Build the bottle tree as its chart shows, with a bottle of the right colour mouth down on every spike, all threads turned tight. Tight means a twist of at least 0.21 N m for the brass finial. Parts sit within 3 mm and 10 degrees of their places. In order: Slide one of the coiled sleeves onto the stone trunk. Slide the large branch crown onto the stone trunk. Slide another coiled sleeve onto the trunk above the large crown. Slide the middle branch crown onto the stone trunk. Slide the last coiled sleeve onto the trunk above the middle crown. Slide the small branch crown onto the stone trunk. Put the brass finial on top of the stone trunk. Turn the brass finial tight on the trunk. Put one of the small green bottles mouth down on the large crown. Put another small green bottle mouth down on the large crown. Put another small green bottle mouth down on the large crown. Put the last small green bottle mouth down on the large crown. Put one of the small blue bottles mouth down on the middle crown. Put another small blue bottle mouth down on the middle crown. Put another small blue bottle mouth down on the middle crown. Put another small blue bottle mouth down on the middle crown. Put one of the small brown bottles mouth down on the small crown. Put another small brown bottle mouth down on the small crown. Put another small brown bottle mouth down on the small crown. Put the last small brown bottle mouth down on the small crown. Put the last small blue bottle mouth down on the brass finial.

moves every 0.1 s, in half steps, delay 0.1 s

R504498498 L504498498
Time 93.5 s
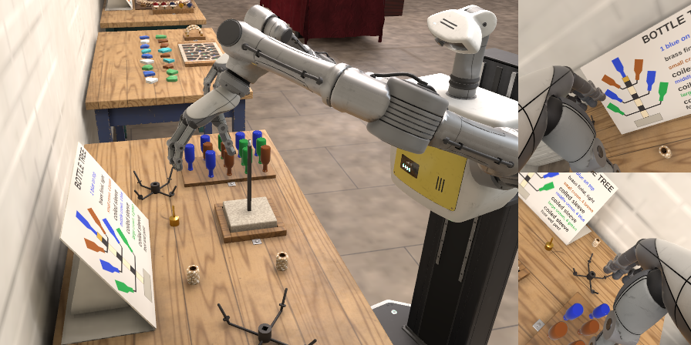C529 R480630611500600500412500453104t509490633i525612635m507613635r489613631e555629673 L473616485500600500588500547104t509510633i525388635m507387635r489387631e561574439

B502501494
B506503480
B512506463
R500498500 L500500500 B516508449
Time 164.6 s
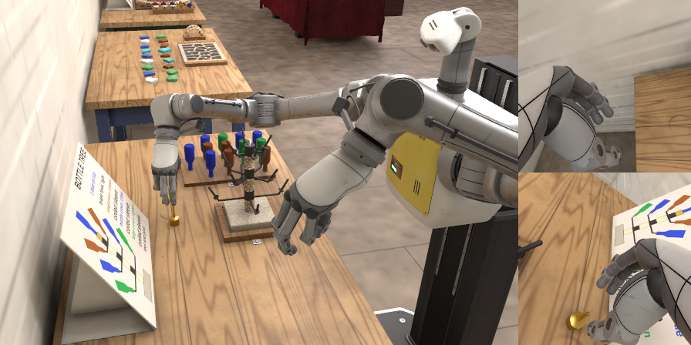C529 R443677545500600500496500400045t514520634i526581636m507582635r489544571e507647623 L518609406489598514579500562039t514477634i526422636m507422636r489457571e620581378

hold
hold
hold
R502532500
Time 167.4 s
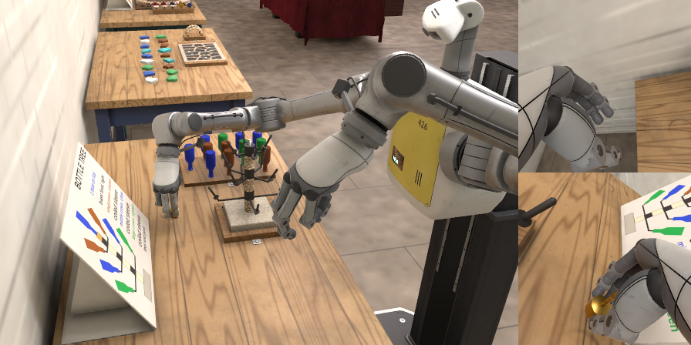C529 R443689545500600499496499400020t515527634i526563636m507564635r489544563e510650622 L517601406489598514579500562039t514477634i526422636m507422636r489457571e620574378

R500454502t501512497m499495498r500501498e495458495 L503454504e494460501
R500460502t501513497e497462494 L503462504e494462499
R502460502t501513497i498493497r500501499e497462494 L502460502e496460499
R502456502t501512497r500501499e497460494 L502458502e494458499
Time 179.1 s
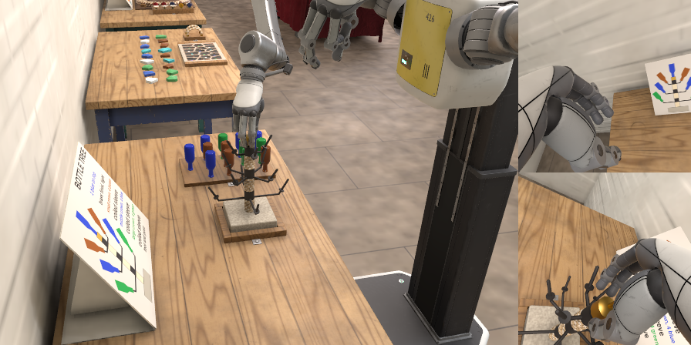C529 R497636548500600501475501403038t514523634i526578635m506578635r489543571e507541648 L528555459489599514579500561039t514477634i526422636m507422636r489457571e630527430

R494490499496422501500e543388329
R496486503498422500500e527456375
R501494504500410500500t500503500e502518422
R501500508502398500500t501505500e487554443
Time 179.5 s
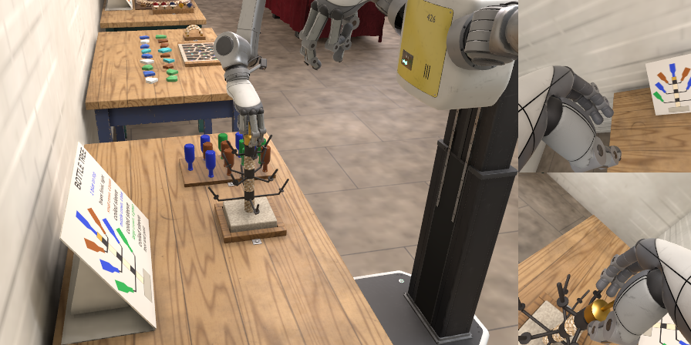C529 R497635547500600498543498410042t514520634i526578635m506578635r489543571e514520621 L528556458489598514579500561039t514477634i526422636m507422636r489457571e630527430

R501502508504394499500e480576457
R503500506504396499500t501504500e477590464
R503500504502394500500e481596463
R501500504502394500500e488596457
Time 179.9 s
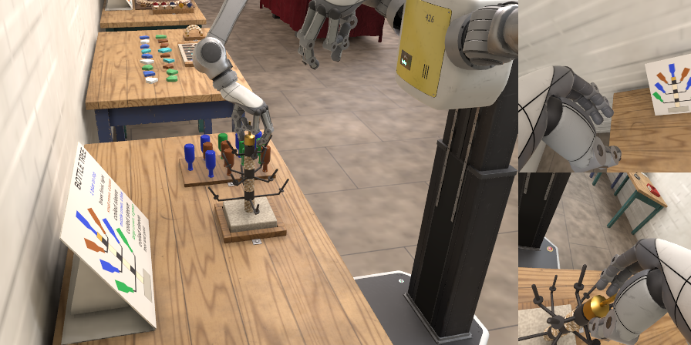C529 R497635548500600498595500469037t514524634i526578635m506578635r489543571e511533612 L528556459490599514579500561039t514477634i526422636m507422636r489457571e630527430

R499500506502396502500t500501500e496584448
R499500504502396502500t500499500
R501500504504396501500t500498500
R502496502502396502500
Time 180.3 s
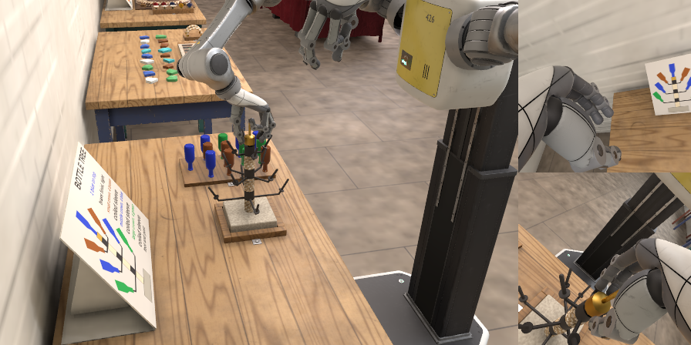C529 R497635549500600498593500538036t514525634i526578635m506578635r489543571e510547603 L528556459489599514579500561039t514477634i526422636m507422636r489457571e630527430

R502498502502394502500e523494449
R502498502502394502500
R500498502500394502500
R500496500500394502500t500502500m500499500
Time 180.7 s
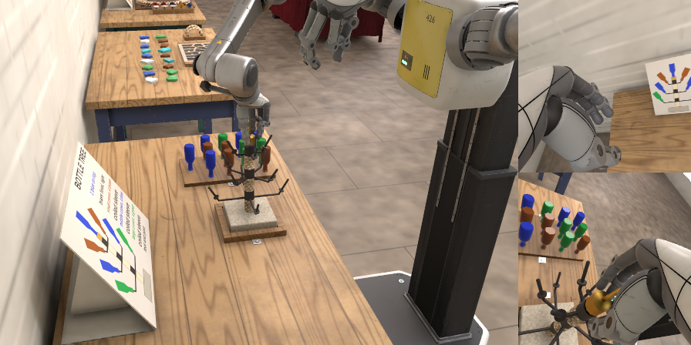C529 R496635549501600499528501596038t514524634i526578635m506578635r489543571e515543593 L528556459489598514579500561039t514477634i526422636m507422636r489457571e630527430

R500496500500394502500t501505500i500497500m500496500
R502496500500402502500m500496500
R502496500500438502500t501504500i500497500m500496500
Rt501504500i500497500m500496500
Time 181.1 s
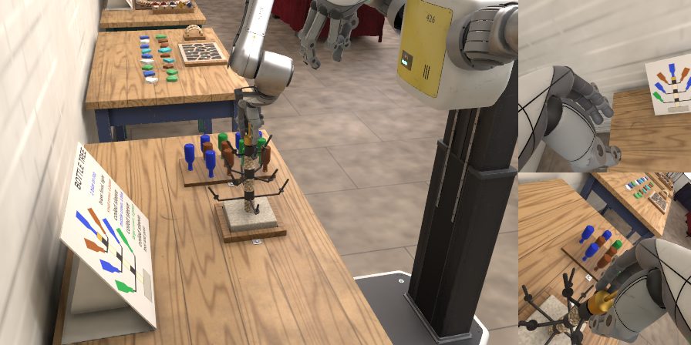C529 R496635549501600500456501590030t515528634i526575635m506574635r489543571e519532591 L528556459489598514579500561039t514477634i526422636m507422636r489457571e630527430

Ri500497500m500496500
R500500502500500500500t501503500i500497500m500496500
R502500502t501503500i500497500m500501500
Rt501503500i500497500
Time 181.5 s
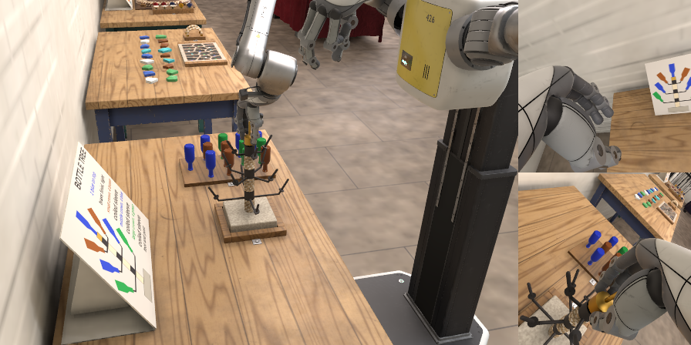C529 R496635549501600500453500588023t515532634i526572635m506571635r489543571e519531591 L528556459490599514579500561039t514477634i526422636m507422636r489457571e630527430

Rt500499500i500497501
Rt500502499i499500500m500497499
Rt501509498i499497499m500494499r500501498
Rt501515496i499494498m500492498r500500497
Rt501513496r500500497
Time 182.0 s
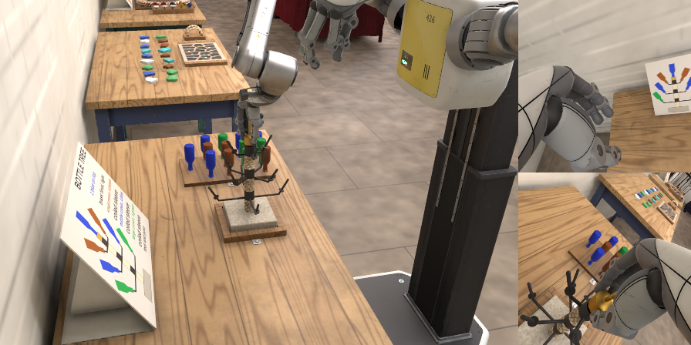C529 R496635548501600500453500588020t516534634i525570635m507571635r489544570e519531591 L528556459489598514579500561039t514477634i526422636m507422636r489457571e630527430

Rt500510497r500500497
Rt500510498r500500497
Rt500510498r500500497
R503498504t500510497i499495499r500501497
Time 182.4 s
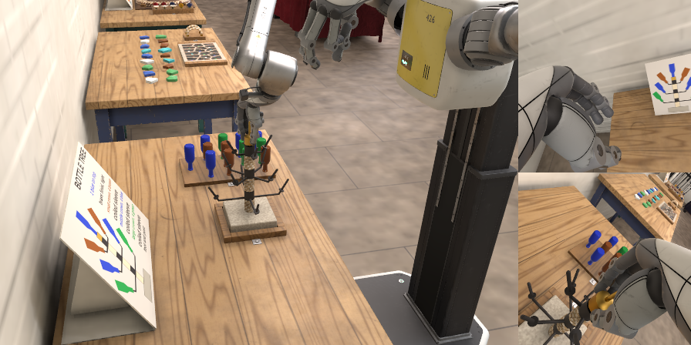C529 R496635548501600500453500588020t516534634i526570635m507571635r489544566e519531591 L528556459489598514579500561039t514477634i526422636m507422636r489457571e630527430

Rt500510497r500501497
Rt500510497r500501497
Rt500510497
R503500504498524500500t500510497r500501498
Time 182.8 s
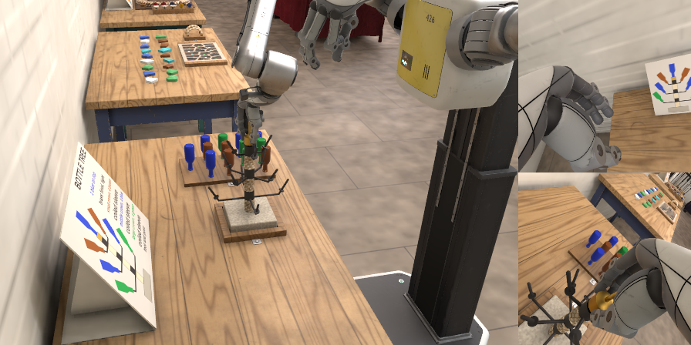C529 R496635548501600500453500588020t516534634i526570635m507571635r489545562e519531591 L528556459489598514579500561039t514477634i526422636m507422636r489457571e630527430

R503500504498566500500t500510497
R503500504500594500500t500511497r500502499e478570502
R505500503500604498500t501513496i499494498m500492497
R507500505500606498500t501515495
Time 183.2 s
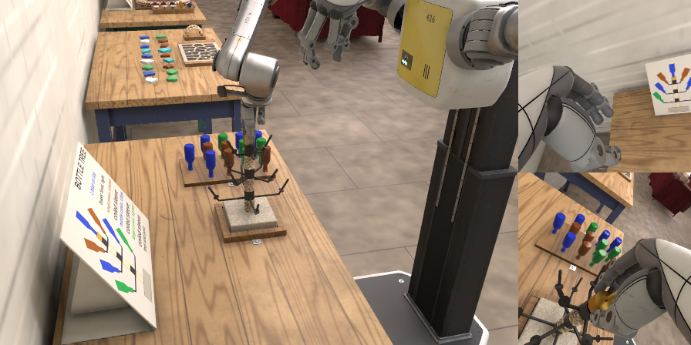C529 R496635548500600499504501600020t516534634i526570635m507571635r489546560e516538592 L528556459489598514579500561039t514477634i526422636m507422636r489457571e630527430

R509500504500606498500t501516495i499493498m499491497
R509500502500606498500t501516495i499494498m499492497
R509500502500606498500t501516495
R508500500500604498500t501516495
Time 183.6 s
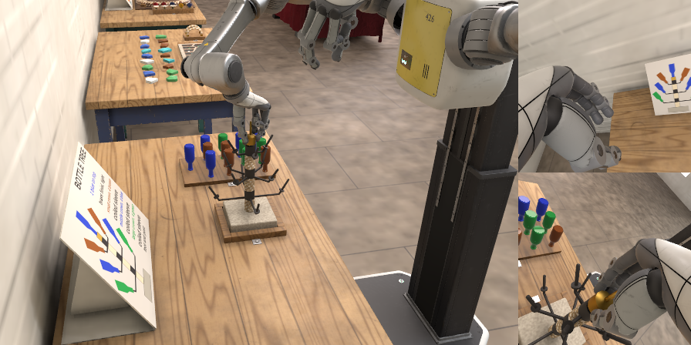C529 R496635549500600500575500567019t516534634i526569635m507570635r489547560e511550598 L528556459489599514579500561039t514477634i526422636m507422636r489457571e630527430

R506500499498606498500t501516495e478514567
R506500499498606498500t501516495i499495499
R508500499498606498500t501517495
R509498496498606498500t501517495i499497499m500494498
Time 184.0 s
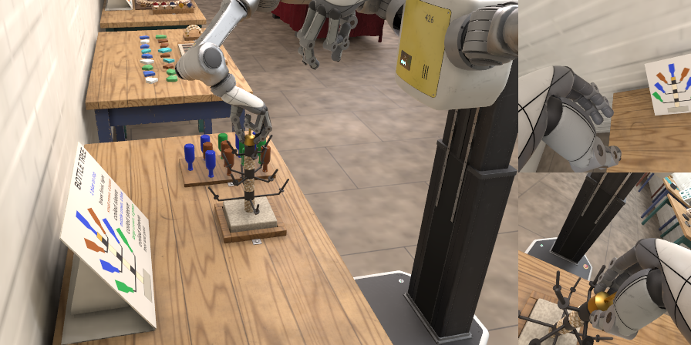C529 R496635549500600500600500493019t516533634i526568635m507569634r489547560e507552613 L528556459489598514579500561039t514477634i526422636m507422636r489457571e630527430

R508500499498606498500t501518495
R506500499498606498500t501518495
R506500499496606499500t501518494
R506500497496606499500t501518495
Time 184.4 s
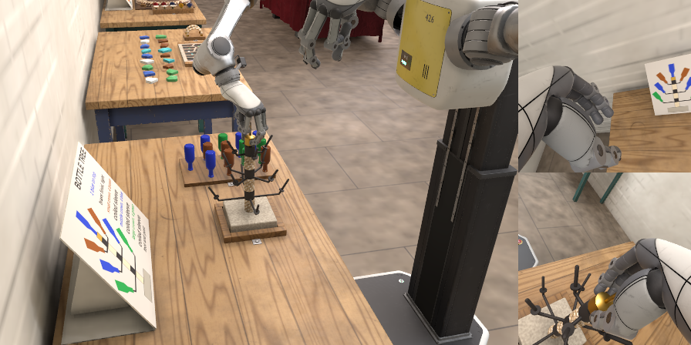C529 R496635549500600501571501430019t516532634i526568634m507569634r489547560e505548634 L528555459489598514579500561039t514477634i526422636m507422636r489457571e630527430

R506500497496606499500t501518495
R505500495498604500500t501518495
R505498495498604500500t501519494
R503498493498606500500t501519494e531406415
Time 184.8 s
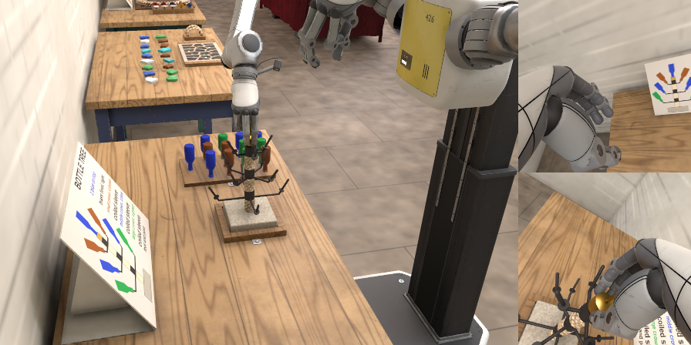C529 R496635548501600501489501401019t516533634i525568634m507569634r489547560e509534641 L528555459489599514579500561039t514477634i526422636m507422636r489457571e630527430

R501498496498606500500t501519494
R498498500500606502500t501518495e524458412
R496500501501606504500t501519495e508496435
R497502505503606504500t501518495e493528452
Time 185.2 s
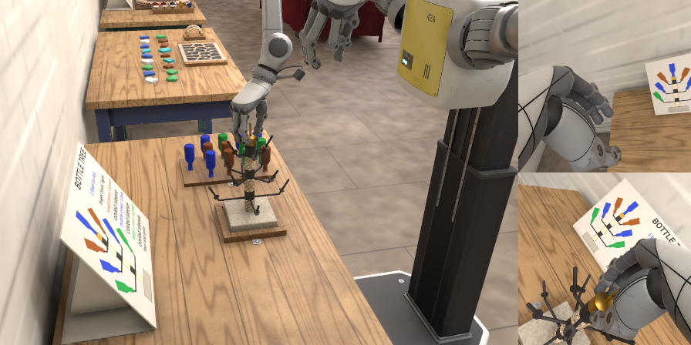C529 R496635547502600498421500439019t516532634i525567634m507569635r489547560e515518623 L528555459489598514579500561039t514477634i526422636m507422636r489457571e630527430

R499500506502606502500t501519494i500498500e486546458
R499500504504606501500t501520494
R500500500504604501500t501520494
R502498498504604501500t501519494
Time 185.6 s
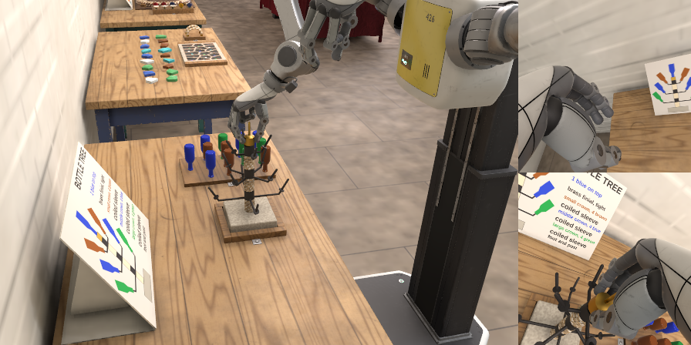C529 R496636549502600498401502514019t516533634i526568635m507569635r489547560e514524613 L528555459490599514579500561039t514477634i526422636m507422636r489457571e630527430

R502498500502606502500t501519494e516524422
R502498502502584502500t500509498i500499500m500496499
R500498502502542500500t500499500i500499500m500499500
R500498502502512500500t500498500i500500499
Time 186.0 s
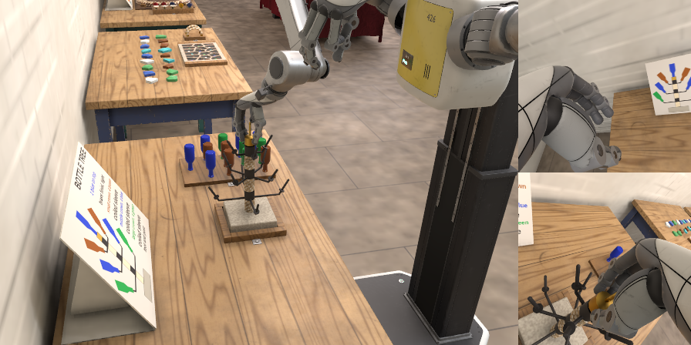C529 R496636548501600499431501572019t516534634i526569635m507571635r489547560e517528599 L528556459489598514579500561039t514477634i526422636m507422636r489457571e630527430

Rt500498500m500500499
Rt500499500i500501500
Rt500499500i500502501m500501500
Rt499495500i500505501m500504500
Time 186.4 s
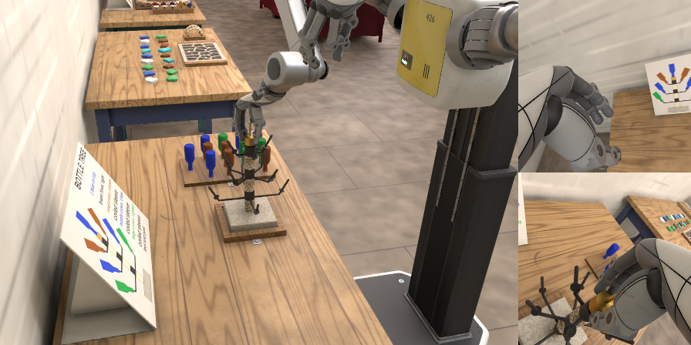C529 R496636548501600500433501574023t515531634i526569635m507572635r489547560e517528598 L528555459489599514579500561039t514477634i526422636m507422636r489457571e630527430

R503498504500488500500t499492500i500508500m500508500r500498505
R500498502498448500500t499494500i500506500
R498498502498410502500m500503500r500499506e491480549
R501498504498396502500m500499500r500499506
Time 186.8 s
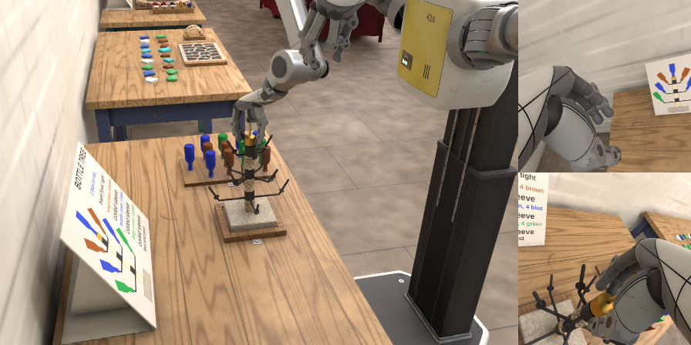C529 R496636548501600500415501553037t514524634i526577635m507579635r489545565e516527601 L528556458489598514579500561039t514477634i526422636m507422636r489457571e630527430

R505498503498394500500e482492579
R505500503498394498500r500499504
R502500502498394498500e480510599
R502500502498394500500
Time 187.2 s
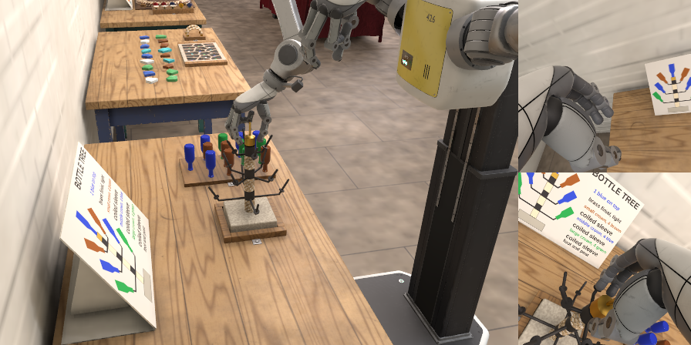C529 R496636548501600501403501476037t514524634i526577635m507578635r489544571e513524617 L528555459489598514579500561039t514477634i526422636m507422636r489457571e630527430

R503498504498394500500e487520594
R503498506498394498500
R503498506496394499500
R501500506496394499500
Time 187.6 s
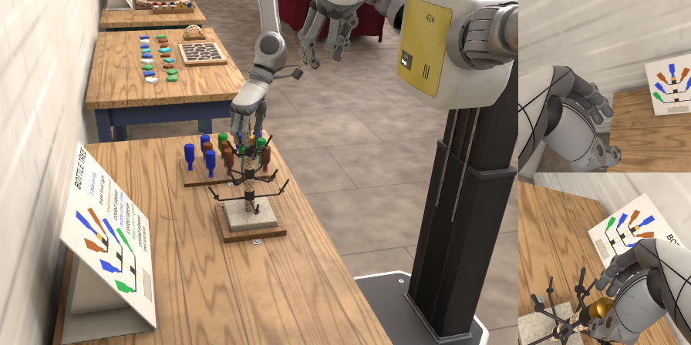C529 R496636547500600501442501419037t514524634i526577635m507578635r489544571e511527635 L528555459489598514579500561039t514477634i526422636m507422636r489457571e630527430

R501498504498394498500
R501498504500394498500e490526478
R501498504500394498500
R501498504500396498500
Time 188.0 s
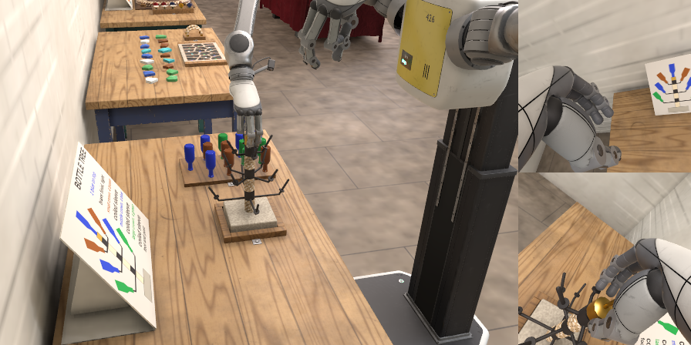C529 R497636548499600500528500404038t514523634i526577635m507578635r489544571e509531637 L528556459489598514579500561039t514477634i526422636m507422636r489457571e630527430

R503498504500396498500
R503498504502394498500e491556420
R503500504502394500500
R501500504502394500500
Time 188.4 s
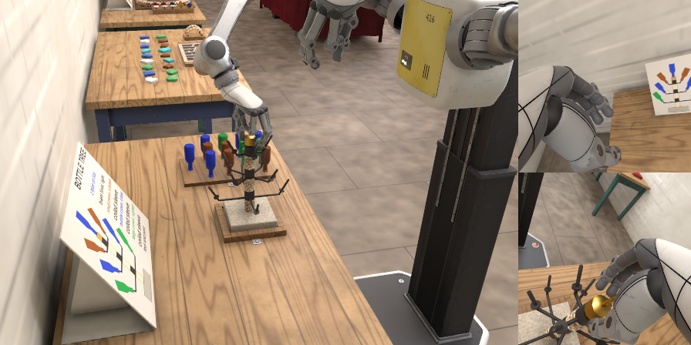C529 R497636548500600499589500453037t514523634i526577635m507578635r489544571e507540624 L528556459489599514579500561039t514477634i526422636m507422636r489457571e630527430

R501498504502394500500e509550407
R503498504502394502500
R503498504502396502500
R502498502502394502500
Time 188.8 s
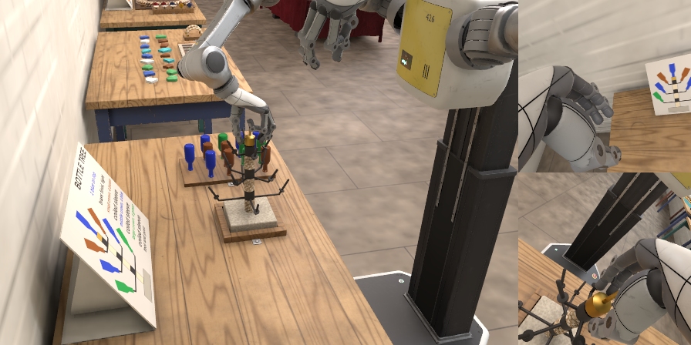C529 R497636549500600498595500532037t514523634i526577635m507578635r489544571e509547607 L528556459489599514579500561039t514477634i526422636m507422636r489457571e630527430

R500498502502394502500
R501496504502394502500e525486447
R501496504503396504500
R500498502501394504500
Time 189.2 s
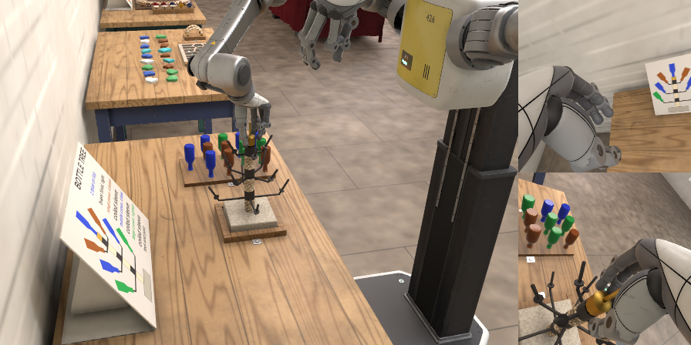C529 R497636549501600498552501586037t514523634i526577635m507578635r489544571e514545594 L528556459489598514579500561039t514477634i526422636m507422636r489457571e630527430

R500496502502394502500t501503500i500498500m500498500e517460485
R502496502502394502500t501506500i500495500m500496500e508466500
R502496500500408502500m500496500
R502498500500448502500t501505500i499495500m500496500
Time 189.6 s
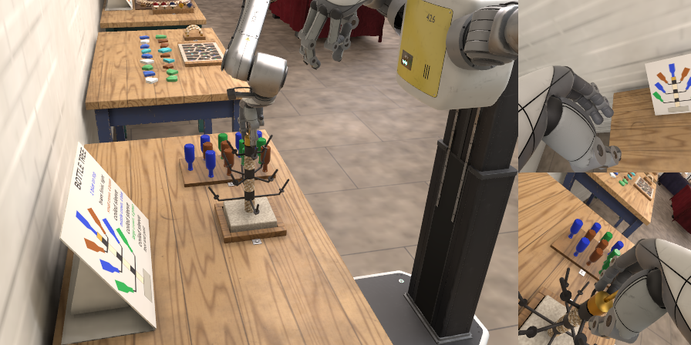C529 R496636549501600500466501594030t515527634i526574635m507575635r489544571e517536592 L528556459489598514579500561039t514477634i526422636m507422636r489457571e630527430

Rt501504500i500495500m500496500
R500498502500498500500t501504500i500495500m500496500
Rt501504500i500501500m500496500
Rt500501500i499499500m501500500
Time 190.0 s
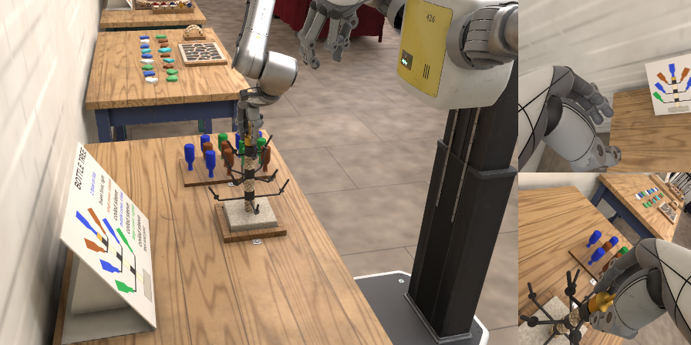C529 R496636549501600500453500588022t515532634i526569636m507571635r489544571e518533593 L528556459489598514579500561039t514477634i526422636m507422636r489457571e630527430

Rt500507498i499496499m500497499r500500499
Rt501510497i499493498m500495498r500500497
Rt501510497
Rt501511497i499493498m500494498r500500497
Rt501511497r500500497
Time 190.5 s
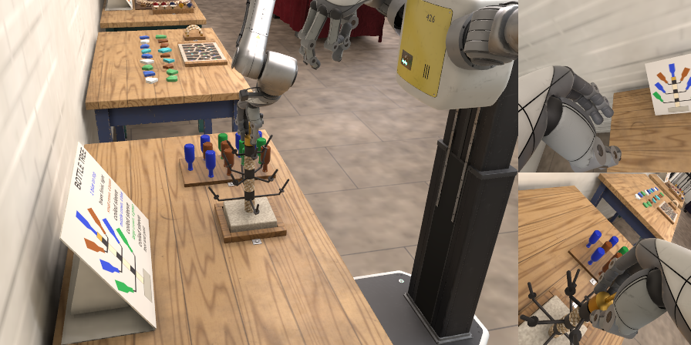C529 R496636549501600500453500588020t516534634i526569635m507570635r489544569e518533593 L528556459489598514579500561039t514477634i526422636m507422636r489457571e630527430

R503498504500512500500t501511497r500500497
R503498504500552500500t501512497r500500497
R503498504500590500500t501512496r500501497
R505498503500604500500t501513496i499492498m499494497r500501497
